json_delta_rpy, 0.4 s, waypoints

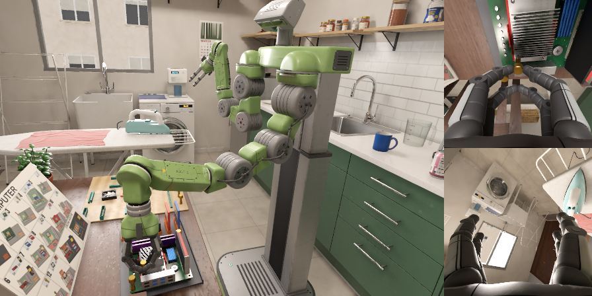R 222 -631 1238, 24 -75 -62, 74 56 -39, 126, tips 18 -74 147, 18 74 147, -18 74 147, -18 -74 147. L 597 395 839, 0 17 -99, -100 4 1, 12, tips 19 14 147, 18 -14 147, -18 -6 143, -18 6 143. Base. Camera 578 986 1381, -28 -90 -34, -96 29 4

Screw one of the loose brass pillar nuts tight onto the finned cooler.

{"right": {"position": {"x": 0.1, "y": -0.1, "z": 0.0}, "thumb": {"thumb_x": 0.0, "thumb_y": 0.1, "thumb_z": 0.1}, "middle": {"middle_x": 0.0, "middle_y": -0.1, "middle_z": 0.1}, "ring": {"ring_x": 0.0, "ring_y": 0.1, "ring_z": 0.0}}, "left": {"position": {"x": 13.4, "y": -6.9, "z": 0.3}, "rotation": {"roll": -0.1, "pitch": 0.0, "yaw": -53.0}, "grip": 0.00, "thumb": {"thumb_x": -0.2, "thumb_y": -9.9, "thumb_z": -3.9}, "index": {"index_x": 0.0, "index_y": 13.6, "index_z": -5.2}, "middle": {"middle_x": 0.0, "middle_y": 4.0, "middle_z": -1.9}, "ring": {"ring_x": 0.0, "ring_y": -4.0, "ring_z": -1.9}}, "base": {"forward": 0.1, "left": 0.1, "turn_left": 0.0}}
